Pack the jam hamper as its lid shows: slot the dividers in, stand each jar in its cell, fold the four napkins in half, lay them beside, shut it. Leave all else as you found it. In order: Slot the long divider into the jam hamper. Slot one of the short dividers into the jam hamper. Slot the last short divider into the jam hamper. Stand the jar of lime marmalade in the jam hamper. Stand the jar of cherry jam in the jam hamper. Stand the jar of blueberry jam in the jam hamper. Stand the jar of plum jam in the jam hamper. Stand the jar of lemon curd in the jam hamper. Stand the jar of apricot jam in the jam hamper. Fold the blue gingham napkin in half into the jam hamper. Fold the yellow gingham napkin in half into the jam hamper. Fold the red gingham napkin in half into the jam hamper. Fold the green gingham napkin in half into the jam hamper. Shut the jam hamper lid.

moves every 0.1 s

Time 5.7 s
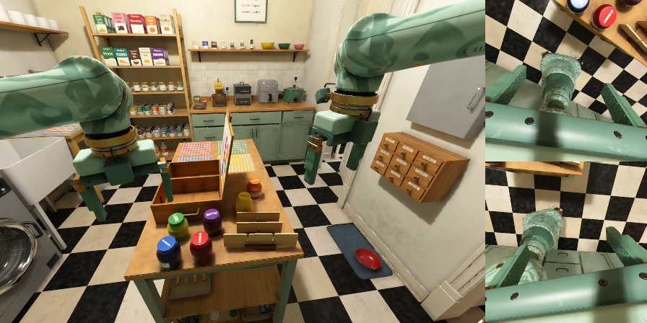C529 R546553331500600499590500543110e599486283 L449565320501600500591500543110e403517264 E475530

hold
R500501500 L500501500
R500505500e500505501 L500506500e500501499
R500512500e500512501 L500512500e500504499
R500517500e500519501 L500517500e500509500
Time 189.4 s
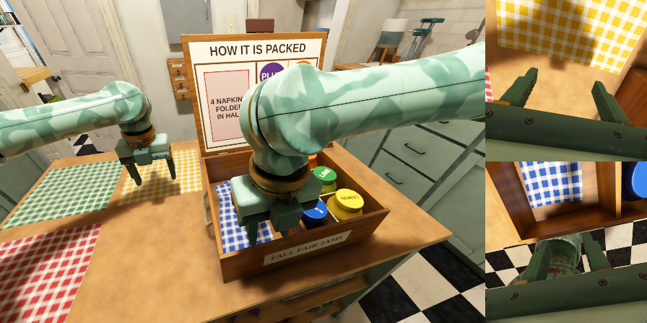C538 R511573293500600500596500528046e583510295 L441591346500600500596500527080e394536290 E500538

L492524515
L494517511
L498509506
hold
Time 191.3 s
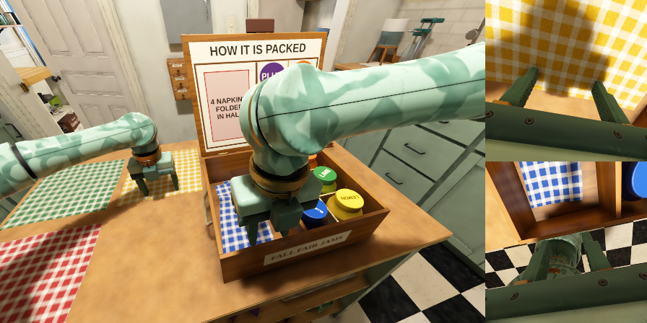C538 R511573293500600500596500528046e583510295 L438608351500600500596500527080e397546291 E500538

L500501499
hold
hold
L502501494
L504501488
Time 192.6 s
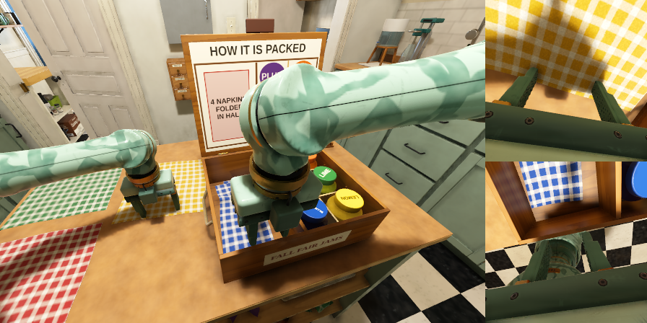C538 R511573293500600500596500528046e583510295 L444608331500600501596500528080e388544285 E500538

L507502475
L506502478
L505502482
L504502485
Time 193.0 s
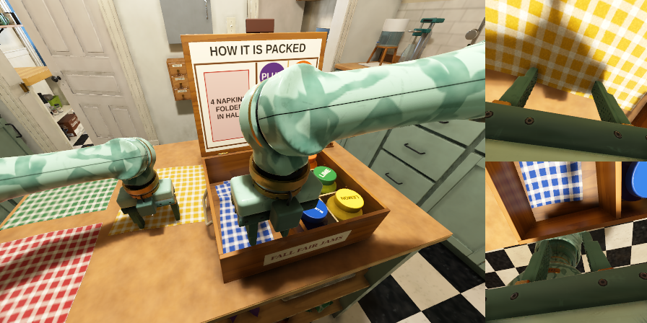C538 R511573293500600500596500528046e583510295 L446608323500600501596500528080e386544283 E500538

L503502490
hold
hold
hold
L500503498499501499500
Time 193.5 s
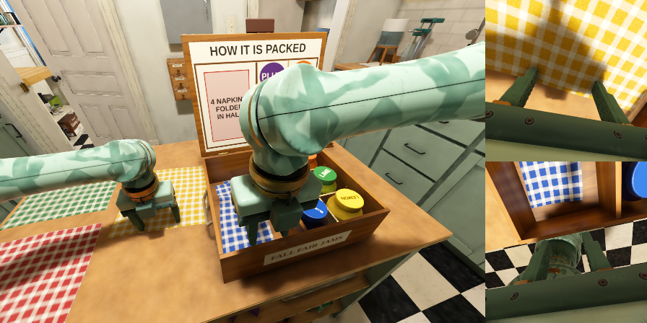C538 R511573293500600500596500528046e583510295 L446608322500600501596500528080e385544282 E500538

L501503498500501498500
hold
hold
L501503496499499499500
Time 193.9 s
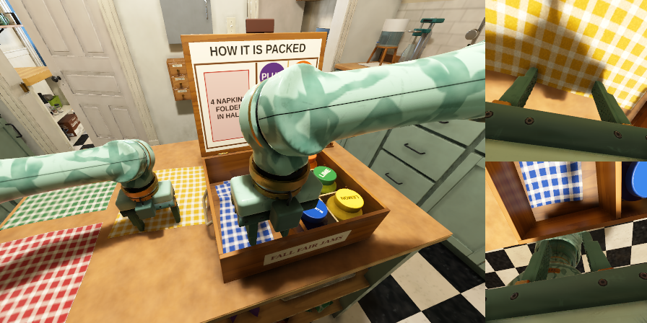C538 R511573293500600500596500528046e583510295 L446608322501600501596499527080e385544282 E500538

L501503493500498499500
L502503490500497499500
L502503488499497499500
L503503487499496499500
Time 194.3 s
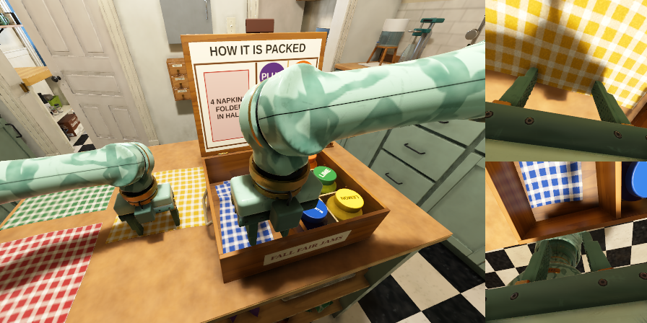C538 R511573293500600500596500528046e583510295 L447608319500600501595499530080e384544282 E500538

L503503487500496498500
L503503486500496498500
L502504487499496499500
L502504489499497499500
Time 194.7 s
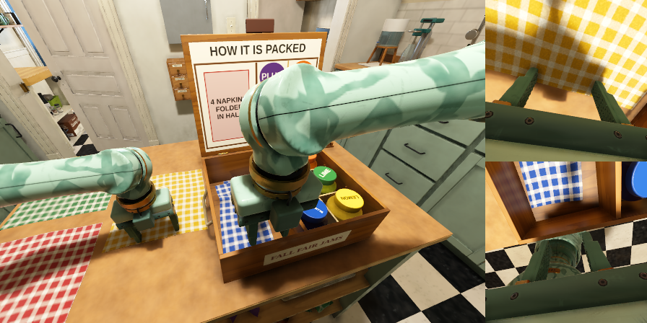C538 R511573293500600500596500528046e583510295 L448608315500600502594499535080e383543280 E500538

L502504491
L501503494499498498500
hold
hold
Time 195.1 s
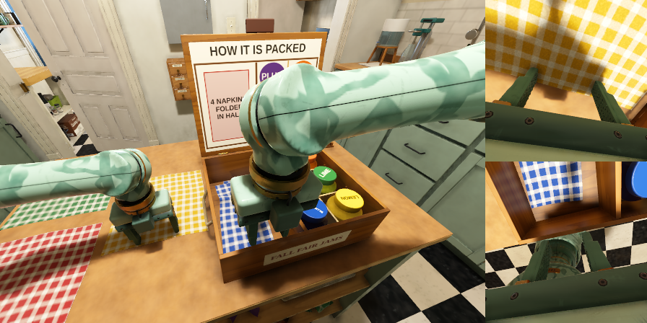C538 R511573293500600500596500528046e583510295 L448608314501600501593499536080e383543280 E500538

L503504491
L505504484500499499500
L507504477
L508504473
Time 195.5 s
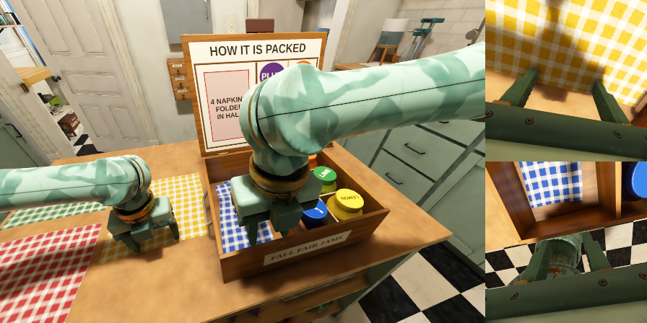C538 R511573293500600500596500528046e583510295 L449608308500600502593499536080e382543280 E500538

L509504471499498498500
L509504470
L510504469
L510504469
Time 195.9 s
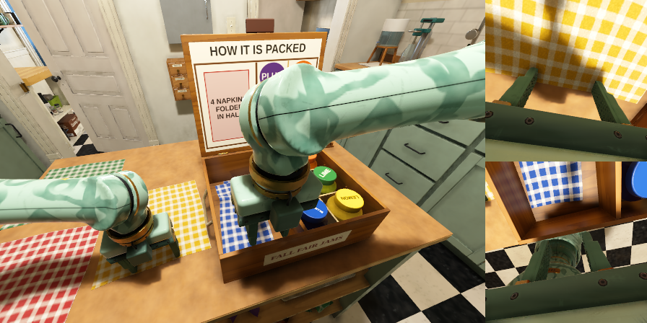C538 R511573293500600500596500528046e583510295 L453608297500600502593499536080e382542279 E500538

L510504470
L509504471499498498500
L507504475
L506504481
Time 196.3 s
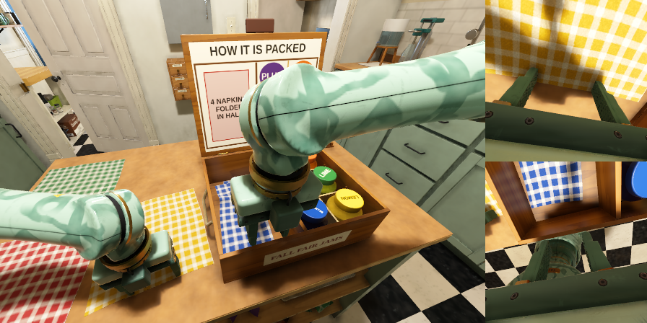C538 R511573293500600500596500528046e583510295 L455608288500600502593499537080e383542281 E500538

L504504488
hold
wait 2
L502504495499501498500
L503504494499503498500
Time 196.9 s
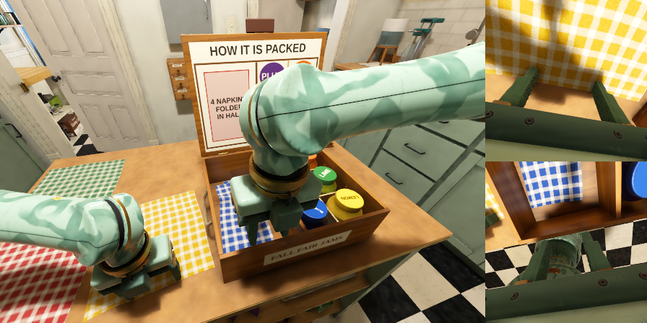C538 R511573293500600500596500528046e583510295 L456608286500600502593499536080e384542281 E500538

L503503494499503498500
L503503494499503498500
L503503494500504498500
L503503494500504498500
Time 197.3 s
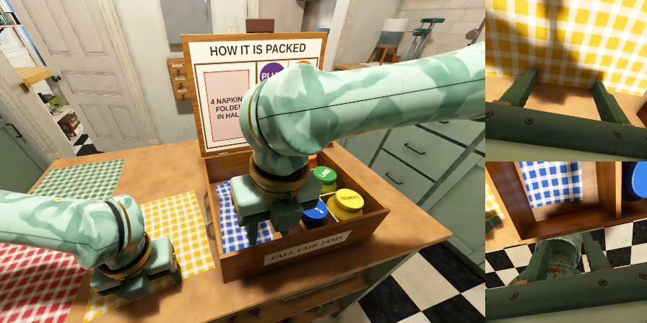C538 R511573293500600500596500528046e583510295 L457608285500600501595499531080e384542282 E500538

hold
hold
hold
L501493498499500499500
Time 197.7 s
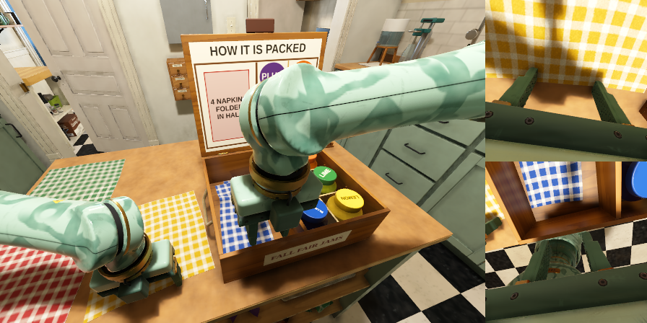C538 R511573293500600500596500528046e583510295 L457608285500600501596499528080e385542282 E500538

L500483502499500500492
L495478517500500500494
L490480531500500500489
L487487540
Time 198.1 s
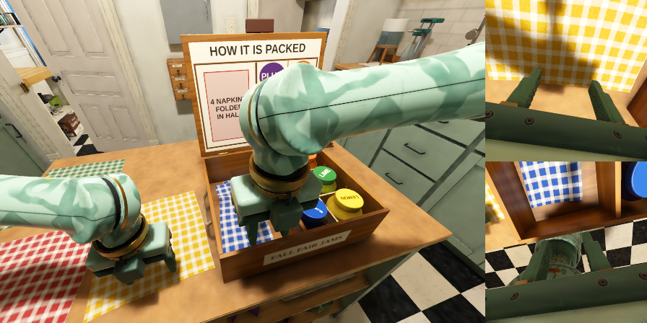C538 R511573293500600500596500528046e583510295 L455600291500600501596500527067e383537280 E500538

L487494543500500500494
L486498544
L486498544500500501493
L486498545
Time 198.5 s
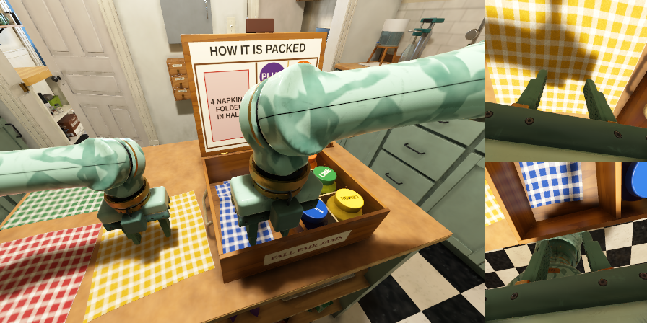C538 R511573293500600500596500528046e583510295 L449598310500600500596500527054e383537280 E500538

L487499544501500500494
L487499541501500500500
L489499536501500500497
L491499529
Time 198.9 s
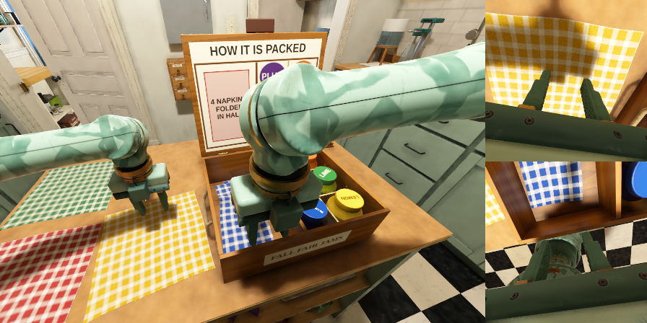C538 R511573293500600500596500528046e583510295 L444598327500600500596500527045e386538283 E500538

L493499522
L496499512
hold
hold
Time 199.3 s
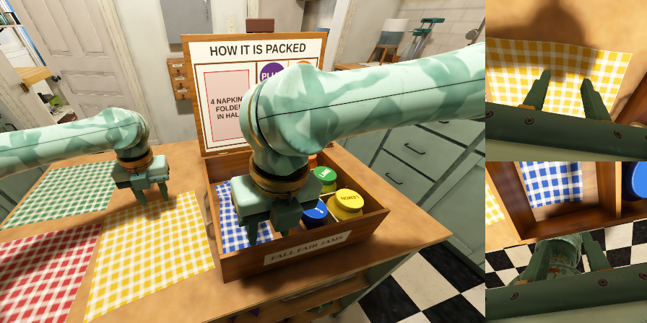C538 R511573293500600500596500528046e583510295 L442598333500600500596500527045e388539285 E500538

hold
R490500498
R479499497
R467499497
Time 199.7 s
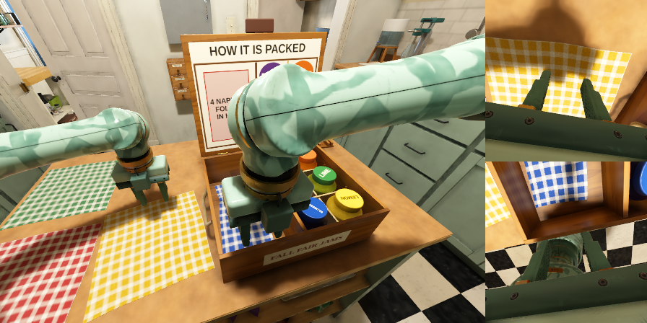C538 R506573293500600500596500528046e578510296 L442598333500600500596500528045e387539285 E500538

R460499496e460499507
R456500495e456502506
R456500495
R456500495
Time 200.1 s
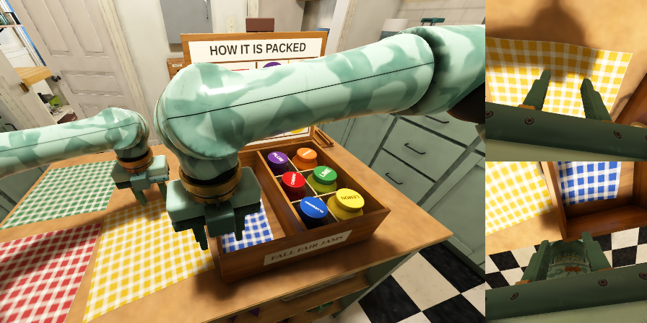C538 R489572291501600500596499528046e560509298 L442597333500600500596500527045e387538284 E500538

R456499495
R456500495
R457502495
R460510496
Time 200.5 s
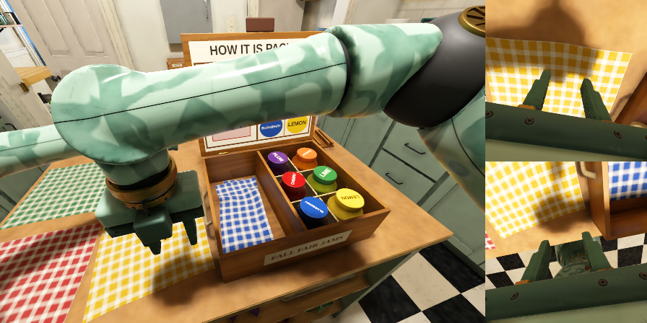C538 R471573289501600500596499528046e542509295 L442597333500600500596500527045e387538284 E500538

R464520497
R473530499
R481537500
R487538501
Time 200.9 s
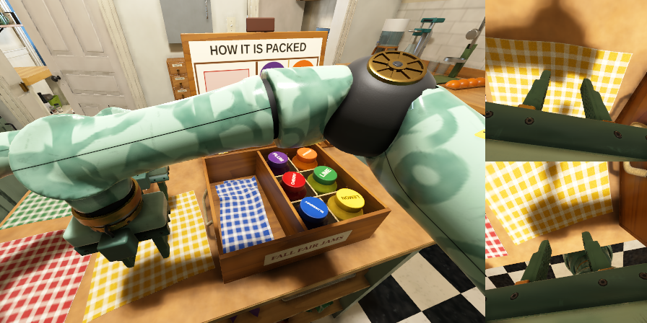C538 R459584288501600500596499528046e530517294 L442597333500600500596500527045e388538284 E500538

R489535501
R491528501
R494521500
R497511500
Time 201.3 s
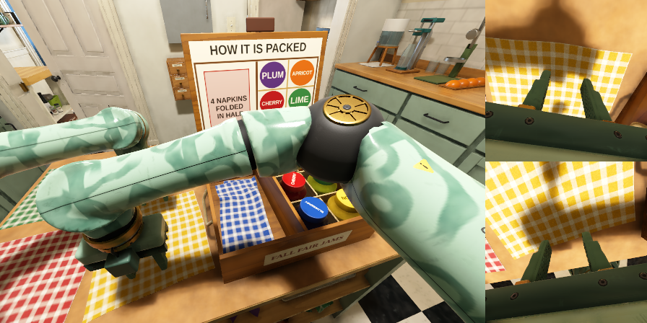C538 R455596289500600500596500528046e525525294 L442597333500600500596500527045e388538284 E500538

hold
hold
R500499499
R500500499 L500500500
R499502499500499500500 L498502500500499500500
